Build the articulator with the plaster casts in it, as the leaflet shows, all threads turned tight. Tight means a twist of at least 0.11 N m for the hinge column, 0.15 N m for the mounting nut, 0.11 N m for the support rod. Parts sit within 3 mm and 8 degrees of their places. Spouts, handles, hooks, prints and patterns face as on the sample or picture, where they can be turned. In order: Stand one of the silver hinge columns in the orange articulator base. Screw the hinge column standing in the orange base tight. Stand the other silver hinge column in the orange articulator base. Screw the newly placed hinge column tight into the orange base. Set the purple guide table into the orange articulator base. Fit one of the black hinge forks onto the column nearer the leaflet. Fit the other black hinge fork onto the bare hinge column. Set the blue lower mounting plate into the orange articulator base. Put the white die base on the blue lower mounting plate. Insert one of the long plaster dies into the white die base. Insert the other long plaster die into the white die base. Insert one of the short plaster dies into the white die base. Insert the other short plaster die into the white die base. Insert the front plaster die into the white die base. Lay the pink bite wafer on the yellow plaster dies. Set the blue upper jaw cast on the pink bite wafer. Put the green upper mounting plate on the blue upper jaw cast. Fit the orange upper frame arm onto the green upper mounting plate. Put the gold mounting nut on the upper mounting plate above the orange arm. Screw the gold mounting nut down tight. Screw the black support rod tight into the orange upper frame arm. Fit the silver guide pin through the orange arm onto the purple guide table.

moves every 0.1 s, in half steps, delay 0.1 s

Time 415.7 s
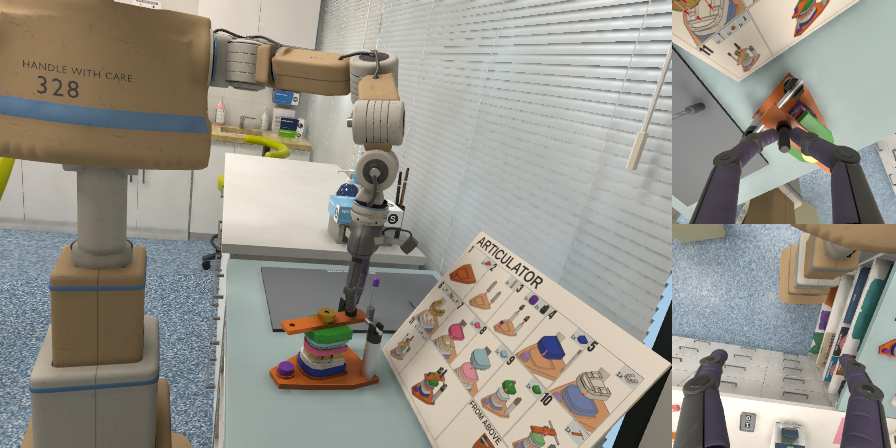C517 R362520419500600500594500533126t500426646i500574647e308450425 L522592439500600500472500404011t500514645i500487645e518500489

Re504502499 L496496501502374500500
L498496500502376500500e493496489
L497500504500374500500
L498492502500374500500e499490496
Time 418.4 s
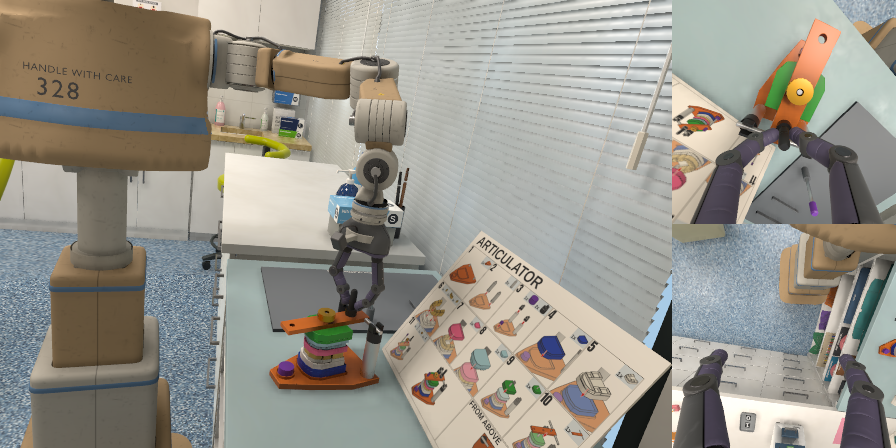C517 R362520419500600500594500533126t500426646i500574647e308451425 L522591439500600500418500557009t500513646i500487647e518502489

Lt500484492i500524487
L496498501500516500500t500485492i500522488
L496498501500544500500t500484492i500525487
L496496501500578500500i500525486
L496498501498604500500t500484492
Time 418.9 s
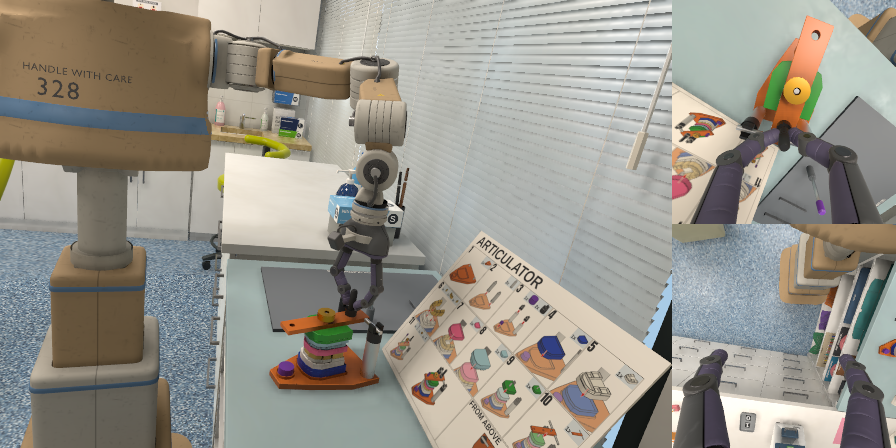C517 R362520419500600500594500533126t500426646i500574647e308451425 L522592439500600500426500567006t500512645i500489645e518502489

L496498501498620500500e493484491
L496498501500626500500
L496496501500624498500
L496496501500626498500
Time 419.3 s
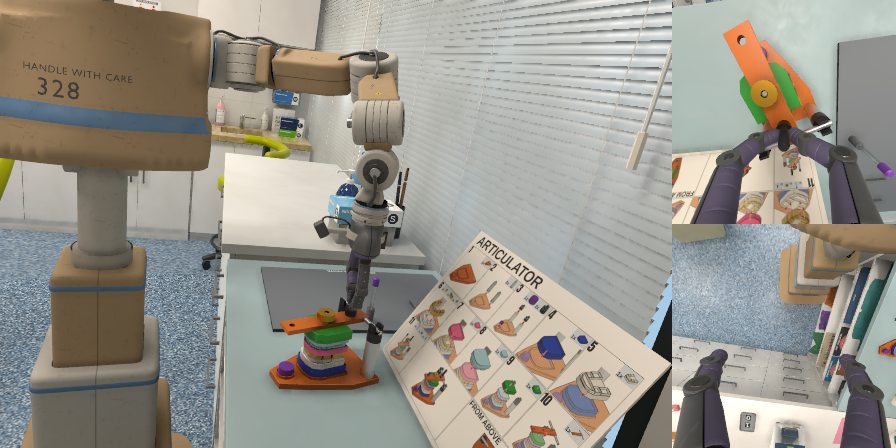C517 R362520419500600500594500533126t500426646i500574647e308451425 L522592439499600500496500600006t500512645i500489645e518499488

L498498502500628500500
L498498502500626500500
L498498502500628500500e497498494
L496498503500626500500
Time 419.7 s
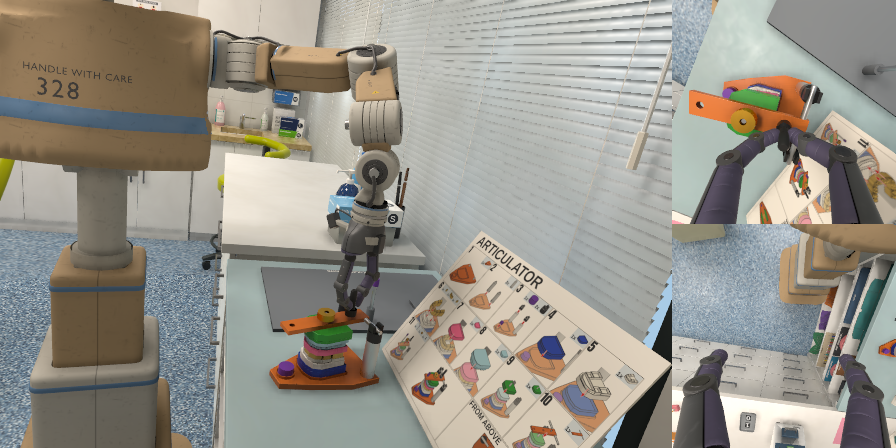C517 R362520419500600500594500533126t500426646i500574647e308451425 L522592439499600500575500566006t500512645i500489645e517497487

L497498504500626500500e499504496
L498498502498626498500
L498498502498624498500e499504496
L497496504500624500500
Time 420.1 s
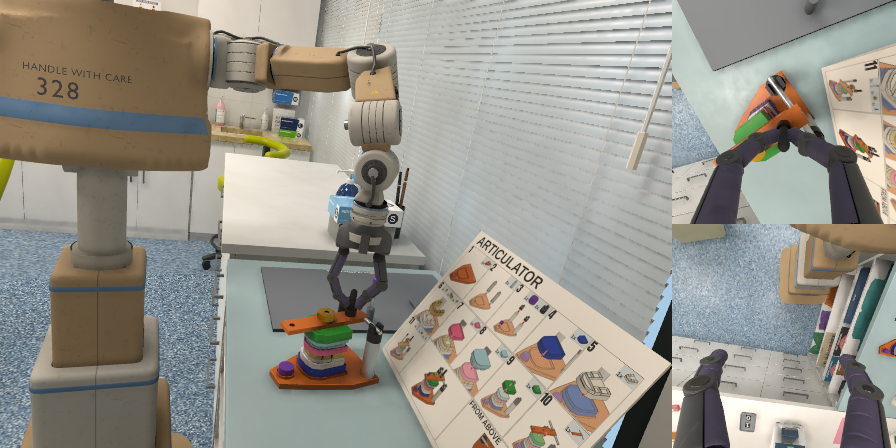C517 R362520419500600500594500533126t500426646i500574647e308451425 L522592439500600500599500483006t500511645i500489645e517496487

L498498502500628500500e497504494
L498498502500626498500
L498498502498624498500e498502498
L498498502500626500500e500506498
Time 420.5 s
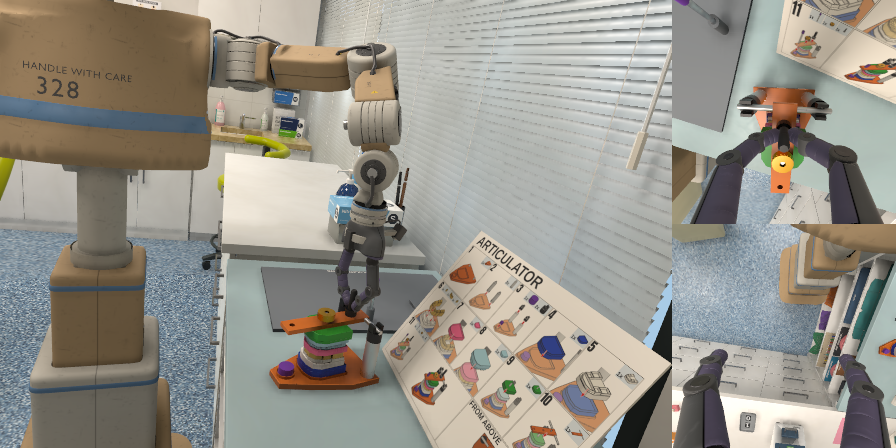C517 R362520419500600500594500533126t500426646i500574647e308451425 L522592439500600500559500419006t500511645i500489645e517496487

L498498502500628500500
L498498502500626500500e499504496
L498498502500628500500
L498498502498626500500e500502500
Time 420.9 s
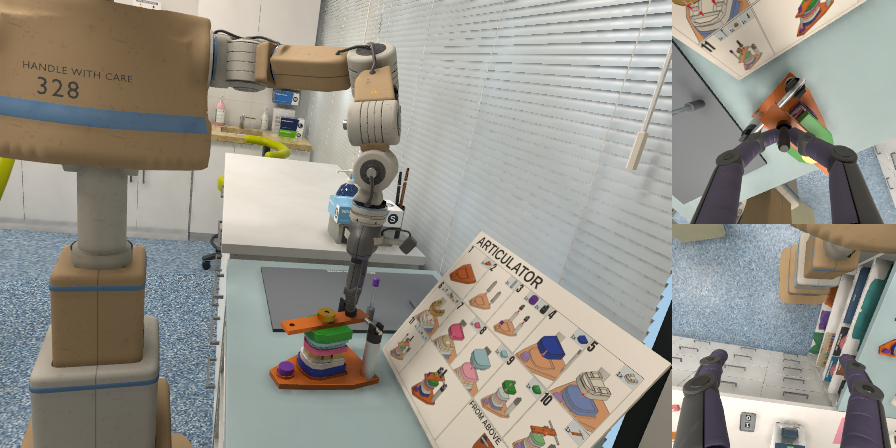C517 R362520419500600500594500533126t500426646i500574647e308451425 L522592439500600500465500406006t500511645i500489645e517496487

L498498502498616500500
L498498502500598500500
L496498501500566500500
L496498501500530500500
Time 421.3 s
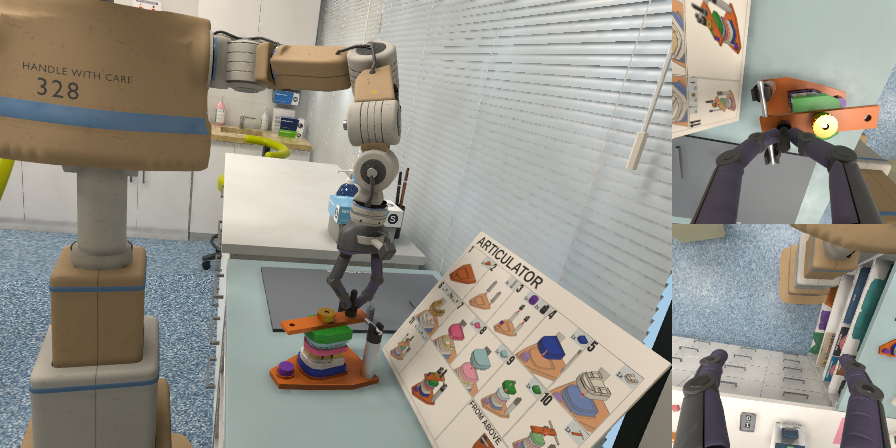C517 R362520419500600500594500533126t500426646i500574647e308451425 L522592439500600500408500461006t500512645i500489645e517496487

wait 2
Lt500488494i500519490
Lt500496498i500507497
Lt500501500i500499500
Lt500503500i500498500
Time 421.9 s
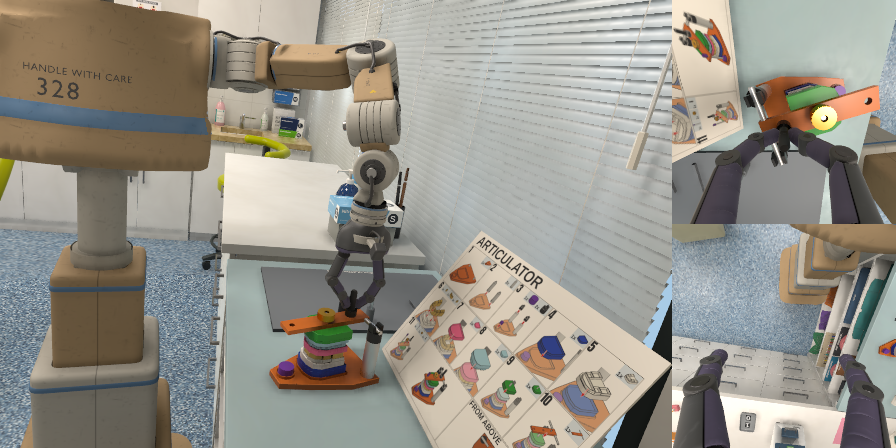C517 R362520419500600500594500533126t500426646i500574647e308451425 L522592439500600500403500474007t500512645i500488645e517495487

Lt500502500
hold
L498496502498496500500
L498496502498472500500
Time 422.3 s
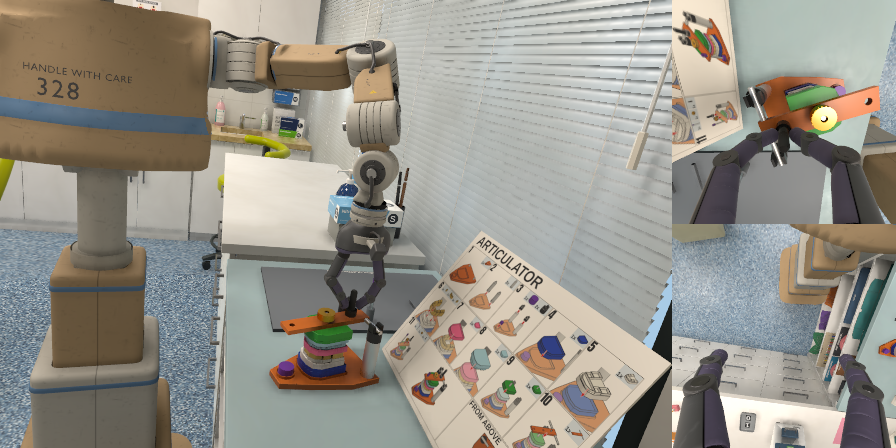C517 R362520419500600500594500533126t500426646i500574647e308451425 L522592439500600500404500474011t500514645i500486645e517495487

L498496502500442500500
L498496502502412500500
L496496501500390500500
L496496501500376500500
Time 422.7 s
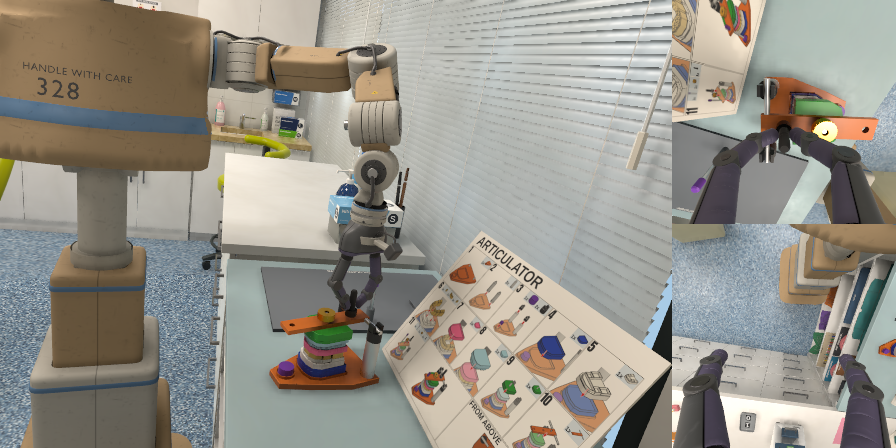C517 R362520419500600500594500533126t500426646i500574647e308451425 L522592439500600500425500434012t500514645i500486645e517497488

L496496503500376500500
L498496502500378500500
L498496502500376500500
L497498504502374500500e495506491
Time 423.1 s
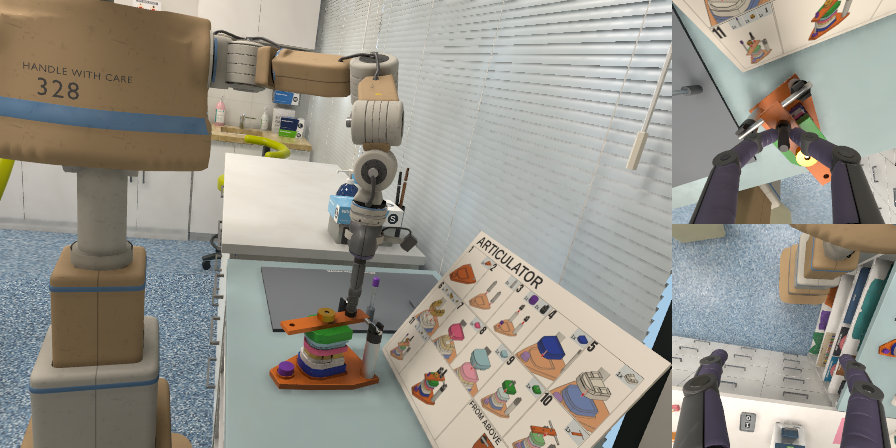C517 R362520419500600500594500533126t500426646i500574647e308451425 L522592439500600500502500400012t500514645i500486645e518500489

L496496503502374500500
L496496501500378500500e495496493
L498496502500376500500
L498496502500378500500t500499500e497496494
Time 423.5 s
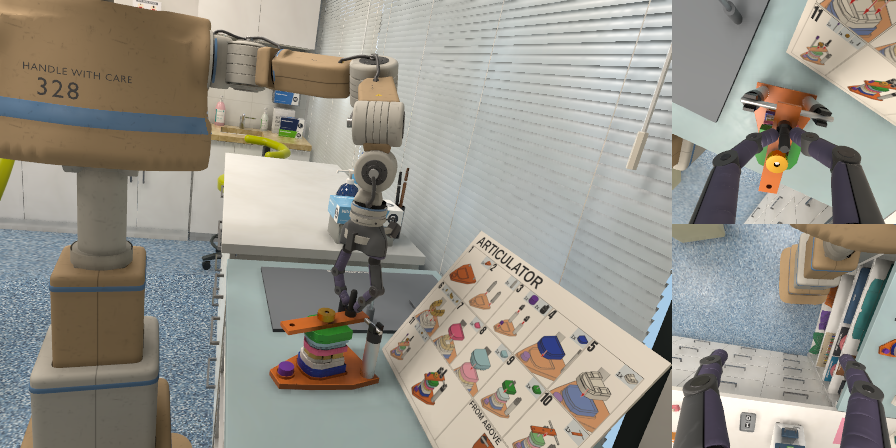C517 R362520419500600500594500533126t500426646i500574647e308451425 L522592439500600500579500438012t500515645i500486645e518501488

L497496504500376500500
L496496501500376500500e499494494
L498496502500378500500
L498496502500396500500e497498494
